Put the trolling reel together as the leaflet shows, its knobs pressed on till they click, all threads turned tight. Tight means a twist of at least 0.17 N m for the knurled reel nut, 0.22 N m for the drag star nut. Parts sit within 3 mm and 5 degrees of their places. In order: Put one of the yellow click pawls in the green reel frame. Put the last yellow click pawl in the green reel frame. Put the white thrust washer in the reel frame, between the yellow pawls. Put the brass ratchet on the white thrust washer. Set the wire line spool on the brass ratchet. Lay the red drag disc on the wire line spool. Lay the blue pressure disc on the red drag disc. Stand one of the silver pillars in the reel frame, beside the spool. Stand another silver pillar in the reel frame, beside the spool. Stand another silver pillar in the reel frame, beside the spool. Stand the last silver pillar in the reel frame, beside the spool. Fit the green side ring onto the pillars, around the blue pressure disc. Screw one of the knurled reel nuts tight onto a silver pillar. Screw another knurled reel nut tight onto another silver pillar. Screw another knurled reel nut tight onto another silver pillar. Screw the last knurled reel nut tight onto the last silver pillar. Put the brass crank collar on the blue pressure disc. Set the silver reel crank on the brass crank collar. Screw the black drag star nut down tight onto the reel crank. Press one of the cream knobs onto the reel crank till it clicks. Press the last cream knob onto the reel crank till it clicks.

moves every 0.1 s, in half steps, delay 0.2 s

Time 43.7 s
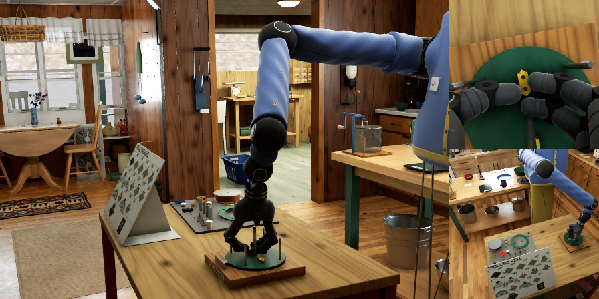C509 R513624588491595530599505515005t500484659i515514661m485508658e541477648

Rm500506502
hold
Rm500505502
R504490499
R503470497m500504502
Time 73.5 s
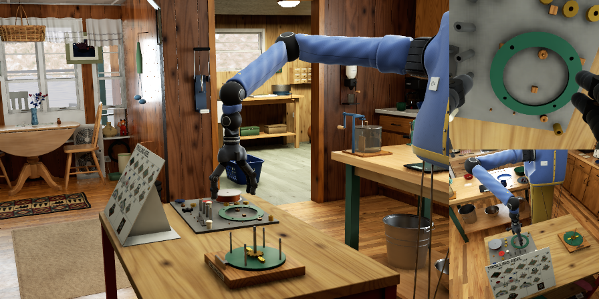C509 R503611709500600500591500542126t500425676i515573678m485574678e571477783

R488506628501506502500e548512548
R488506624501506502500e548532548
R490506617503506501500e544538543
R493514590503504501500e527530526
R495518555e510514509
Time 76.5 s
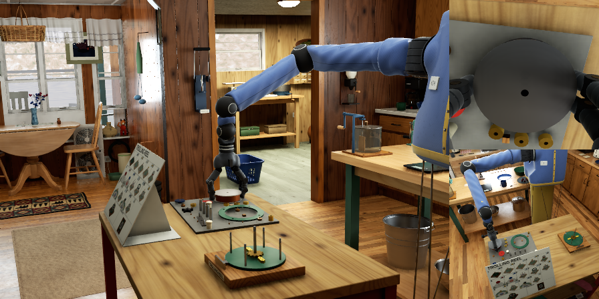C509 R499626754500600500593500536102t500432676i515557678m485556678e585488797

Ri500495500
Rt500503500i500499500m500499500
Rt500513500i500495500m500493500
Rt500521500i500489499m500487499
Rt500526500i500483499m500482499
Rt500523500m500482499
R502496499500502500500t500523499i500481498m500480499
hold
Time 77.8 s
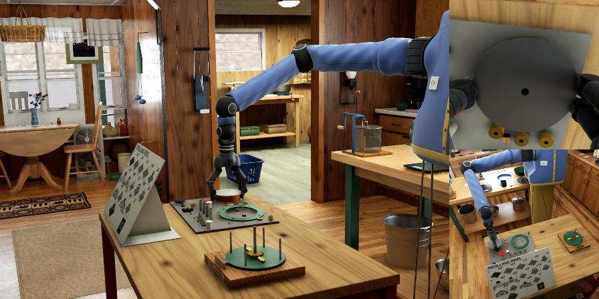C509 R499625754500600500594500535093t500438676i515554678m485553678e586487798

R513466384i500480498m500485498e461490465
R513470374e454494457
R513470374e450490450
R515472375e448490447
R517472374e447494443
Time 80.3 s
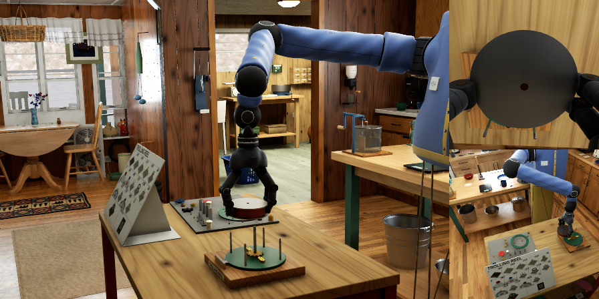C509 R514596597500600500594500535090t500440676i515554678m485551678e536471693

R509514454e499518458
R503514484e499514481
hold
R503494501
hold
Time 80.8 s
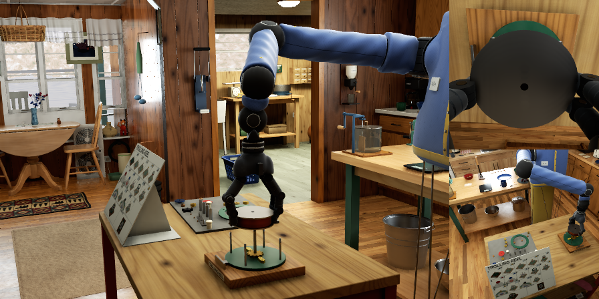C509 R516598581500600500594500535090t500440676i515554678m485551678e536473681

R505494496
R507496489499500498500
R512498485500500496500
R508498488
hold
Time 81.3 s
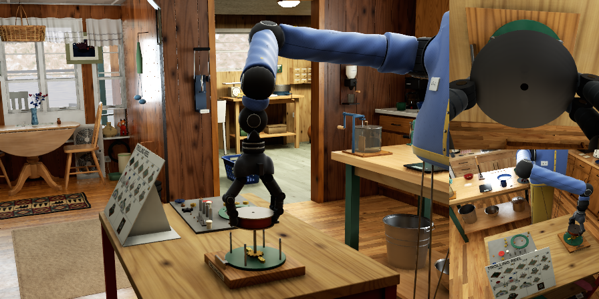C509 R517598580501600500594500535090t500440676i515554678m485551678e536474680

hold
R504494500
hold
hold
hold
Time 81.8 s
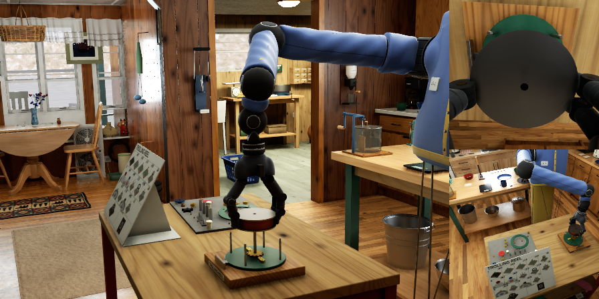C509 R517598579502600500594499535090t500440676i515554678m485551678e536474680

R501498497
hold
R504500499
R504498499
R504498499
R502498499
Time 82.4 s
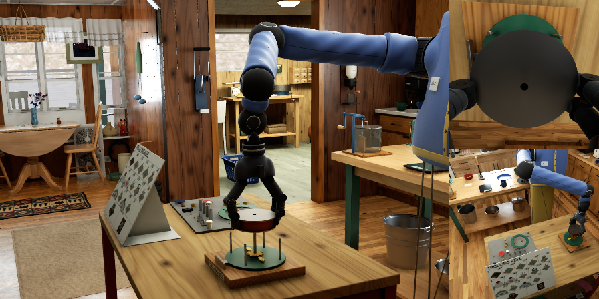C509 R517599579502600500594498535090t500440676i515554678m485551678e536475680

R502502499
R504504499
hold
R504496499
hold
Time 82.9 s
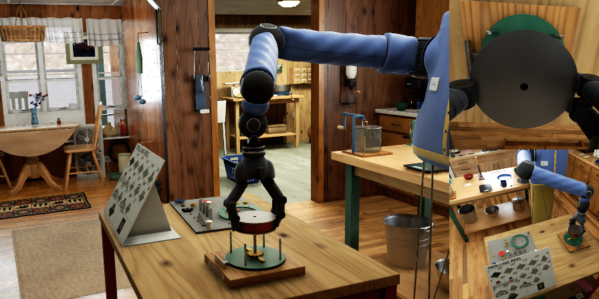C509 R517600579502600500594499535090t500440676i515553678m485551678e536476679

hold
R502518499
R502542499
R503554497
R504554499
R502550499
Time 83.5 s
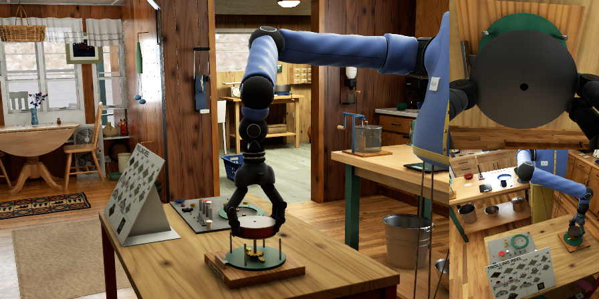C509 R517607579502600500594498535090t500440676i515553678m485550678e535481678

R504542499
R504522499
R502504499
hold
hold
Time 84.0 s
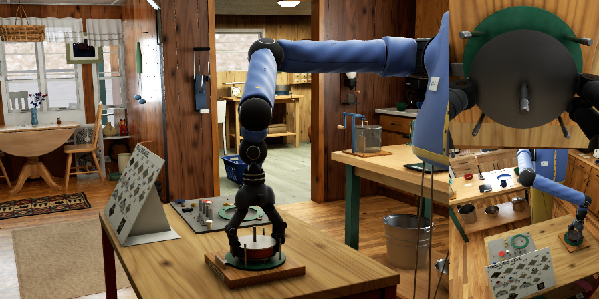C509 R517618579502600500594498535090t500440676i515553678m485550678e535487677

R504498499t500510500i500490500m500493499
Rt500501500i500500501m500500501
Rt500499500i500501500m500502500
Rt500498500i500503500m500503500
Rt500497500i500503500m500504500
Rt500493500i500509500m500512500
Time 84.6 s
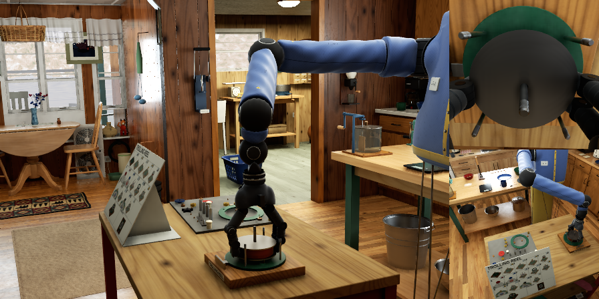C509 R517618579502600500594498535094t500437676i515555678m485552678e535487677

Rt500485500i500516500m500519500
Rt500486500i500515500m500517500
Rt500495501
hold
hold
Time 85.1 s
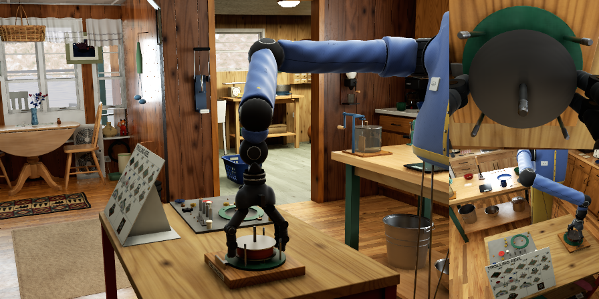C509 R517618579501600500594499535126t500422676i515571678m485571678e535488677

hold
Rt500501500
hold
R502482499
R502452499e501468504
R497428516t500508500i500492500m500492500
R490420547500504500500t500512500i500489500m500489500
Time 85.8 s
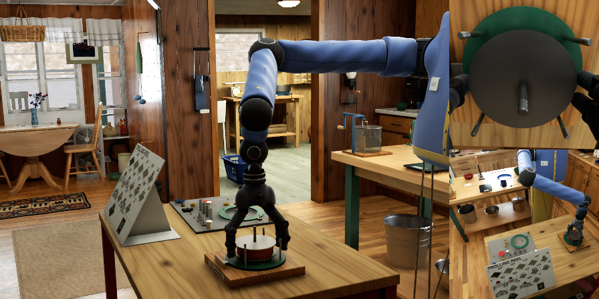C509 R517616579502600500594499535125t500425677i515573678m485573678e535484678

R481442582500508500500i500489500m500489500
R473476610500510500500t500507500i500489500m500489500
R469504623502512499500t500504500i500488500m500489500e504500607
R468512625502512499500t500504500i500488500m500488500e508500602
R469510624502512499500t500506500i500488498m500488498
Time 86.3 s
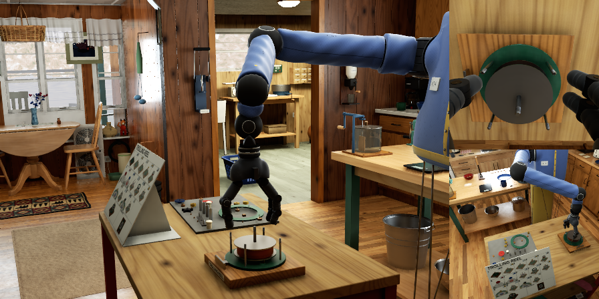C509 R512603599501600499596500530099t500437677i515559678m485559678e536477700

R469510624500512500500t500508500i500488492m500488493
R469510624500512500500t500509500i500488487m500488487
R469512624502512499500t500509499i500489484m500489484e523506596
R469510624502512499500t500511492i500496492m500496492e526502586
R469510624501512502500t500512487i500498494m500498494e530508591
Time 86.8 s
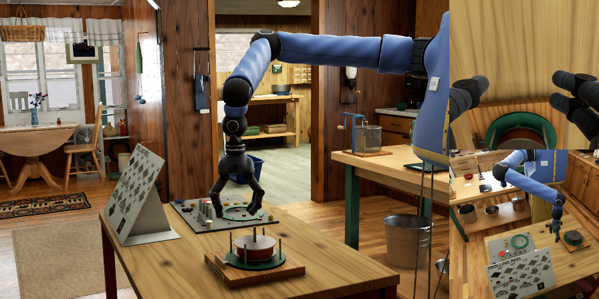C509 R504606632501600499598499519068t500447677i515538668m485539669e541478728

R470510626501512502500t500512484i500499498e532512591
R469510624503512501500t500509495i500497498m500497497e532508580
R469512624502512499500t500498502i500500499m500500499e534508575
R469512624500512500500t500499498i500501500e535512572
R468508625501514502500t500501497i500499500m500499500e537508572
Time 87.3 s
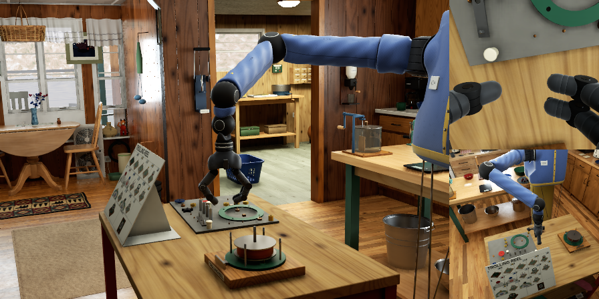C509 R495610666501600500600499508046t500465663i515534660m485534660e550479751

R469508624503514501500t500506498i500495499m500495499
R469510624503512501500t500501498i500500501m500500501
R469508624501512502500t500499497i500502500
R469510624501512502500t500498497m500503501e530512546
R469510624501512502500e528510541
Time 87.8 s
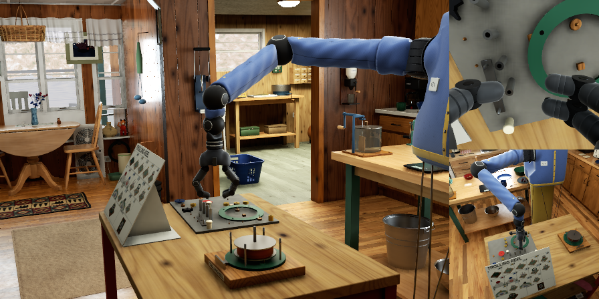C509 R487614700501600500600499496044t500466661i515532660m485532660e560481769

R471510622501512502500e523514532
R472512619503512501500e522516530
R477520594503510501500e509516514
R489534555e498524501
R495532521
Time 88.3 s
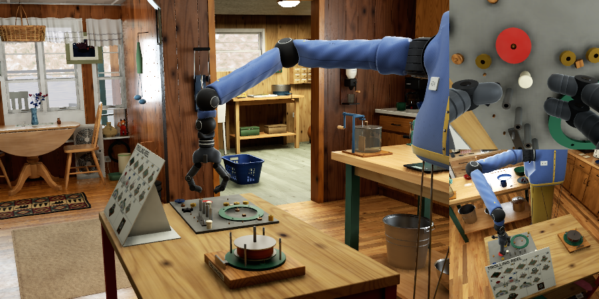C509 R478617733500600500599500485048t500464659i515535660m485534660e567483778

R499514503501500502500
R503500497
hold
hold
hold
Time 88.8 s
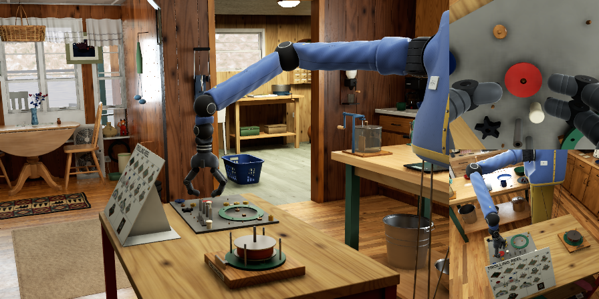C509 R477623738500600500599500484048t500464659i515535660m485534660e567486778

hold
R500496496
hold
hold
hold
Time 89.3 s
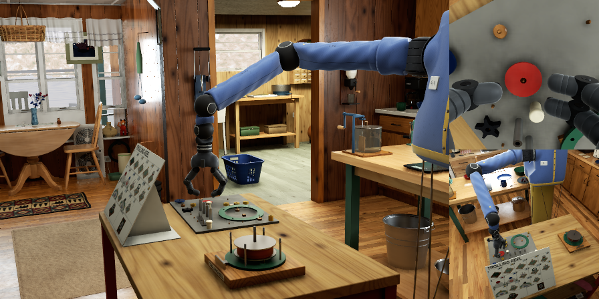C509 R477623737500600500599500484048t500464659i515535660m485534660e566486778

R502512499
R500528500
R500534500
R500528500
R502516499
R504502499
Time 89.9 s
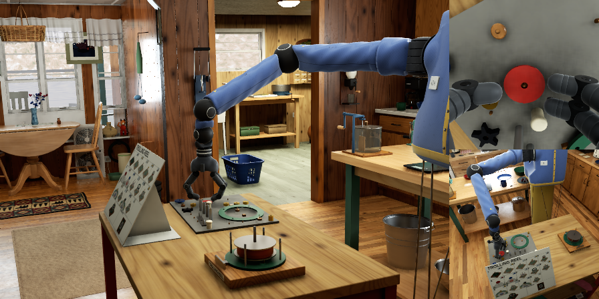C509 R477629738500600500599500484048t500464659i515535660m485534660e565490776

hold
Rt500503500i500496500m500496500
Rt500504500i500495500m500495500
Rm500495500
Rt500506500i500495500m500495500
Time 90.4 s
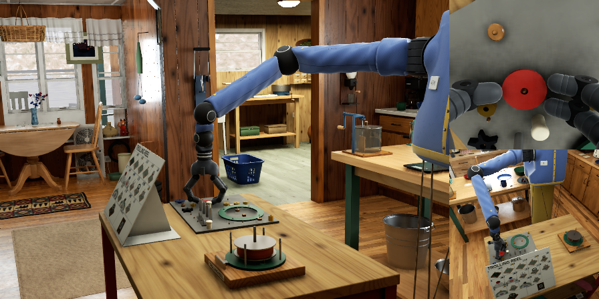C509 R477630738500600500599500484045t500465659i515533660m485533660e565490777

Rt500501500i500501500m500495500
Rt500502499i500499499m500499499
Rt500503498i500498499m500498499
Rm500499499
hold
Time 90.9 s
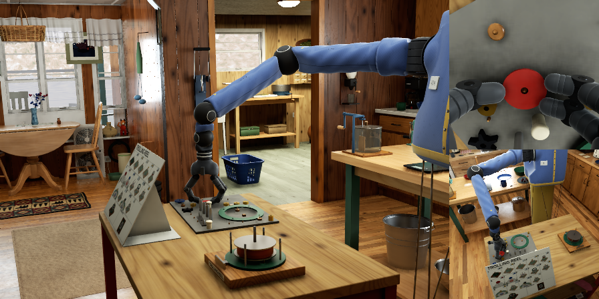C509 R477630738500600500599500484039t500468658i515531660m485529660e565490777

Ri500497500
Rm500498499
hold
Ri500497499
hold
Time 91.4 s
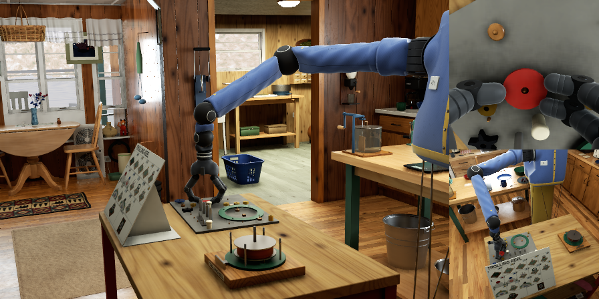C509 R477630738500600500599500484039t500468658i515531660m485529660e565490777

hold
R502488499
R502476499
R503458497
R506448487
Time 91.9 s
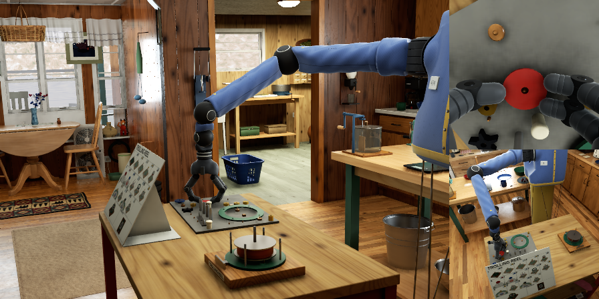C509 R477629738500600500599500484039t500468658i515530660m485529660e565489777

R514450452
R524460414500498500500e482480475
R529470389
R532478379502496499500
R534482379
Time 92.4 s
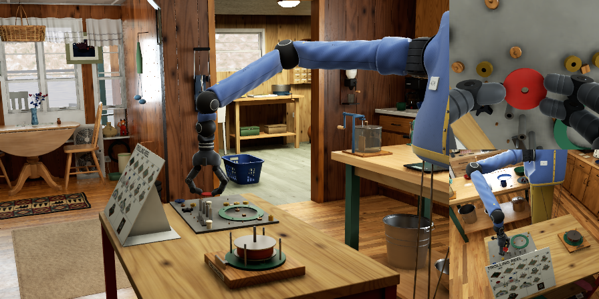C509 R480618722499600500599501485039t500468658i515530660m485529660e564483775

R533482377499496498500
R534482379e467496450
R534482379e464494443
R533482377499496498500e462498437
R533482377e464500437
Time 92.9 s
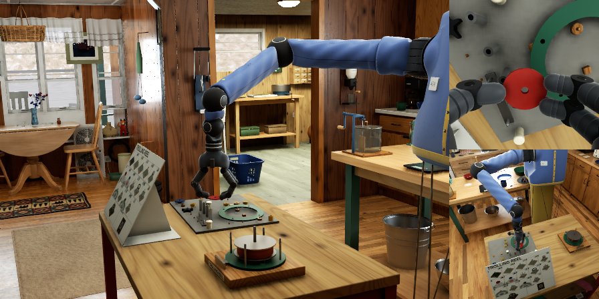C509 R489614691500600500599501487039t500468658i515530660m485529660e556481763

R533482377500496500500e464500432
R534482379e466502432
R534480379500498500500e467500427
R534482379499496498500e468502425
R534482379e469498416
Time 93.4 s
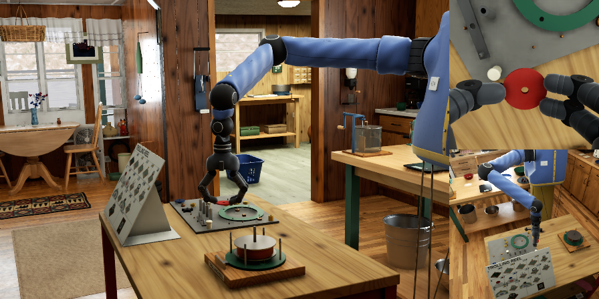C509 R497610658500600501600501490039t500468658i515530660m485529660e546480744

R534482379
R531480377498496501500
R532482379
R534484379500496500500e478500401
R534484379e481498398
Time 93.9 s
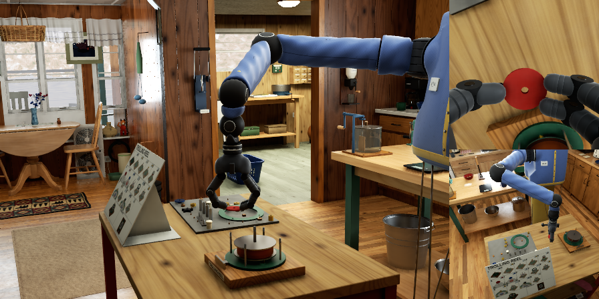C509 R505606626500600500600500493039t500468658i515530660m485529660e539480721

R535482376500498500500e485502397
R536482378498498501500e492482392
R533482381498496501500e498468386
R532484390e502478395
R525496418500498500500
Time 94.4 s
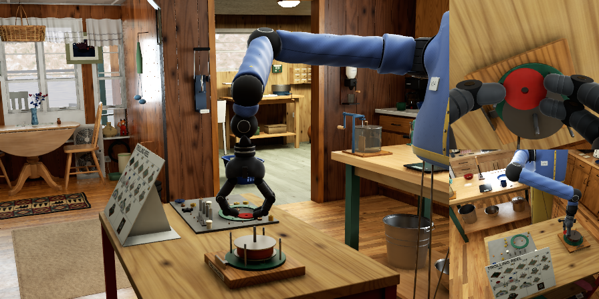C509 R513602594500600500600500496039t500468658i515530660m485529660e536475692

R517508447
R508508476
R504502492
hold
hold
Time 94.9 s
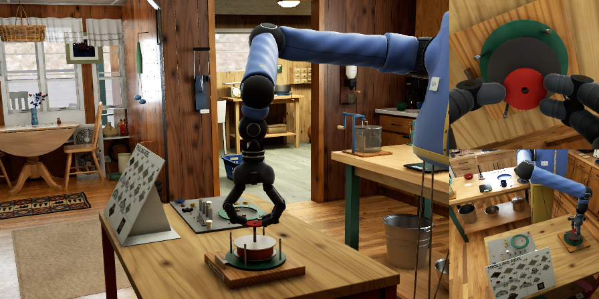C509 R516603581500600500600500497039t500468658i515530660m485529660e536475680

hold
hold
hold
R502500499
hold
hold
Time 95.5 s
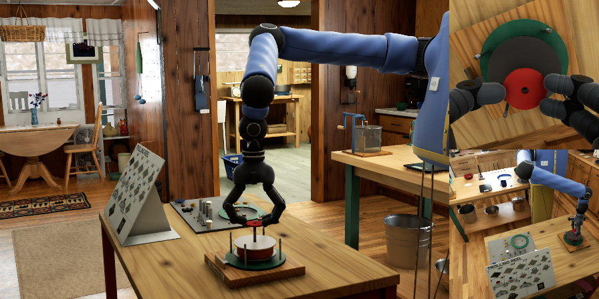C509 R516603581500600500600500497039t500468658i515530660m485529660e536475680

R504496499
hold
hold
R501498497502500499500
R501500497
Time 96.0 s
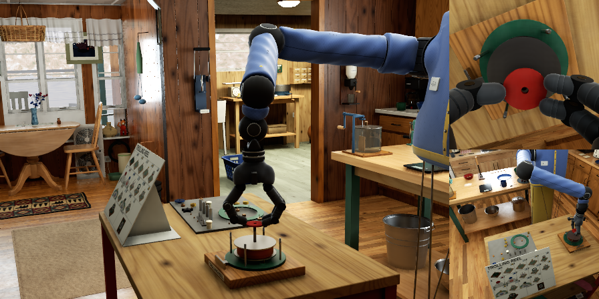C509 R516603581500600500600500497039t500468658i515530660m485529660e536475680

R503502497502500499500
hold
R501500497
R502502499
hold
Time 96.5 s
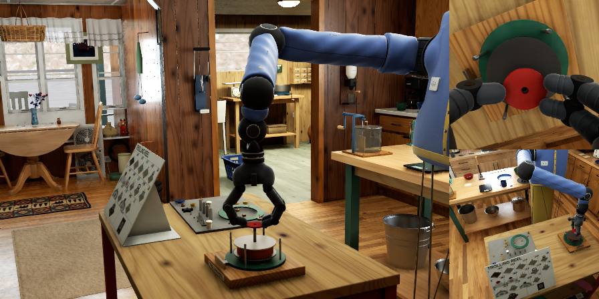C509 R516604581500600501600500497039t500468658i515530660m485529660e536476679

R504502499
R501504497
hold
R504502499
hold
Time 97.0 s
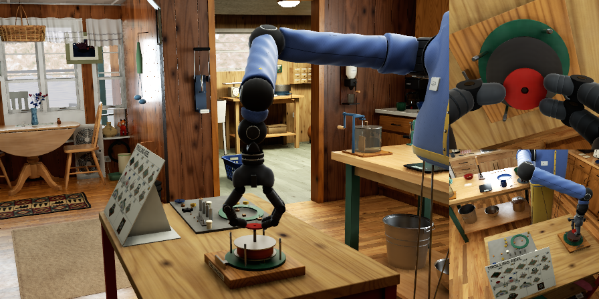C509 R516605581501600501600500497039t500468658i515530660m485529660e536477679

hold
R502516499
R502534499
R504540499
R503534497
R502518499
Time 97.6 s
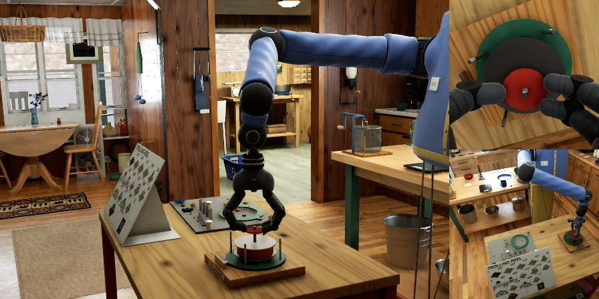C509 R516610581501600501600499497039t500468658i515530659m485529660e535481678

R502504499
R504498499500500500500
R504498499
Rt500502500m500499500
Rt500501500i500499500
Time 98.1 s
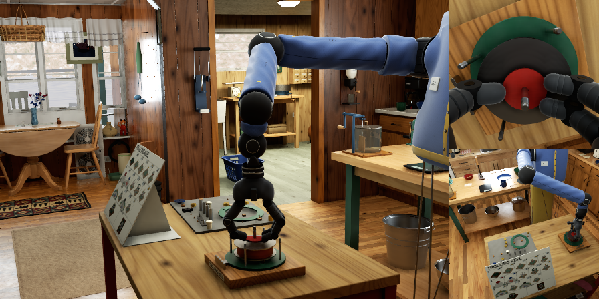C509 R516614581501600501600499497039t500468658i515530659m485529660e535483678

Rt500499500i500501500m500501500
Rt500498500i500503500m500503500
Rt500496500i500504501m500504500
Ri500503500m500504500
Rm500503500
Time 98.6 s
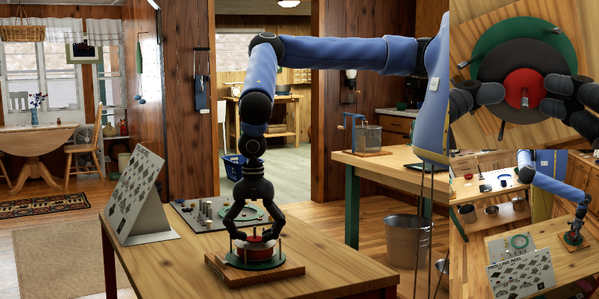C509 R516614581501600501600499497042t500467658i515532660m485530660e535483678

Ri500501500m500502500
R502494499
R502468499
R499444509t500504500i500497500m500497500
R484444542t500501501i500499500m500498500e501464542
